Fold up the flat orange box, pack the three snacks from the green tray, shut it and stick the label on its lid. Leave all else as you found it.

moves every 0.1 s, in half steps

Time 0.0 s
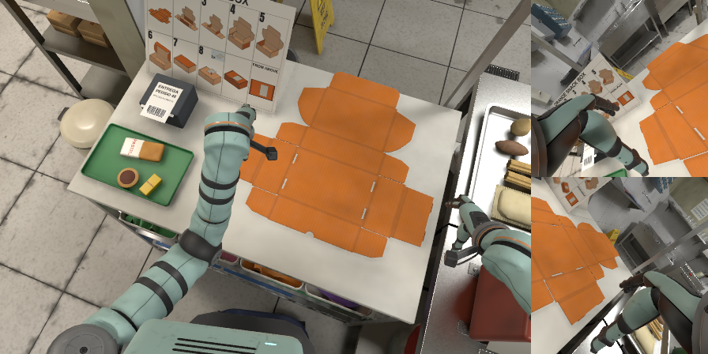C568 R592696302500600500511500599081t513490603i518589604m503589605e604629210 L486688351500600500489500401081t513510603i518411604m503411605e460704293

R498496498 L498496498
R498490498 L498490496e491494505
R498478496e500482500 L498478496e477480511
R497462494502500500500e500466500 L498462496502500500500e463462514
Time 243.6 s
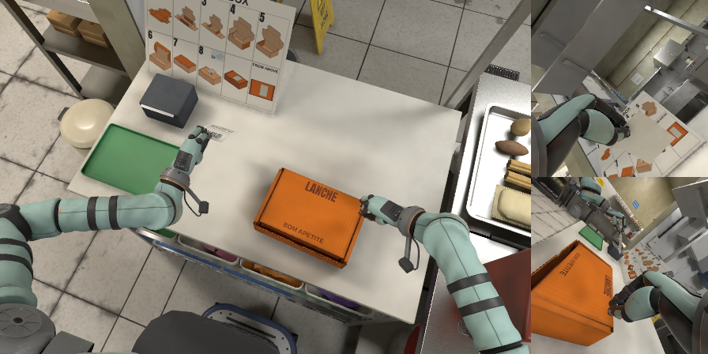C568 R552712315481596519431473567000t513534605i518543606m504542606e590667221 L464698354529557577480582447000t513464604i517456604m504456605e371679296

Rt501506498i500494498m500498498 L588494443500502500500
Rt501508497i499493497 L588498443
Rm500498499 L588500443
L585502442500502500500
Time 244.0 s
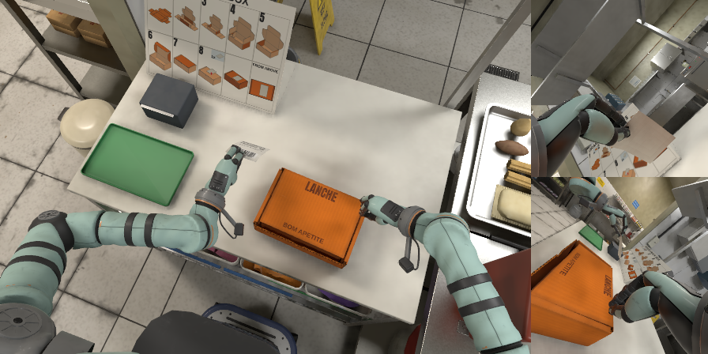C568 R552712315481596519431473567000t512535604i517542605m504541605e590667221 L483699342530557576479582447000t513465604i517456604m504456605e388690296

L585502442
L586502444
Ri500494498 L586504444e590526482
L585504442
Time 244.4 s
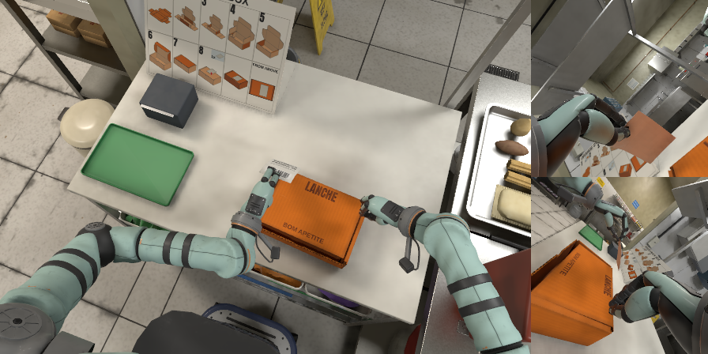C568 R552712315481596519431473567000t512535604i518542605m503541605e590667221 L503700330530557576479582447000t513465604i517456604m504456605e407698292

L585502442
L586502444e589502481
L585502442500502500500e589492481
L581502444
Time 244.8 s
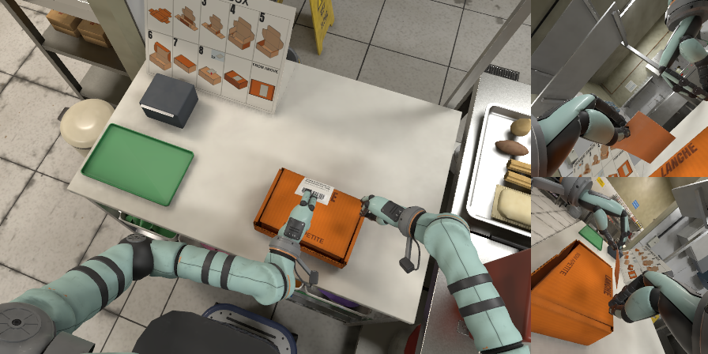C568 R552712315481596519431473567000t512535604i518542605m503541605e590666221 L522701318530557577478582447000t513465604i517456604m504456605e428700287

L555500462
L519498484499502498500
hold
hold
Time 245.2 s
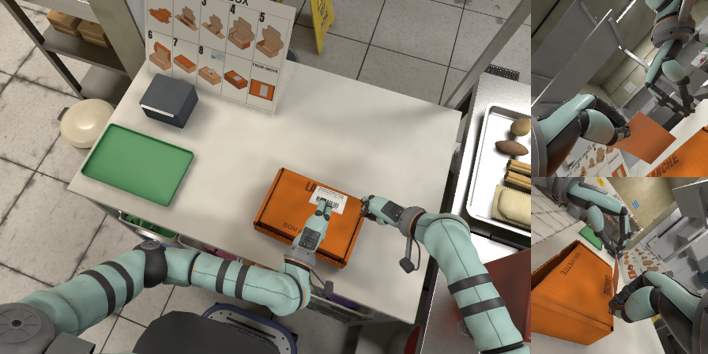C568 R552712315481596519431473567000t512535604i518542605m503541605e589666222 L528701314531557576479582447000t513465604i517456604m504456605e435699283

hold
hold
L496510497
L495522496
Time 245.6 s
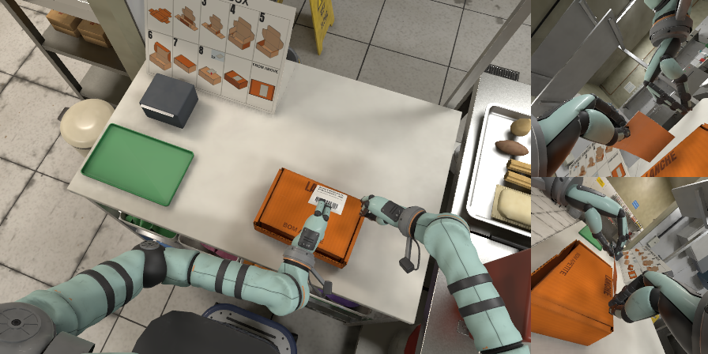C568 R552712315480596519431473567000t512535604i518542605m503541605e589666221 L527703314531557576478582447000t513465604i517456604m504456605e435699283

L494526492
L493526490
L491522487
L489520483
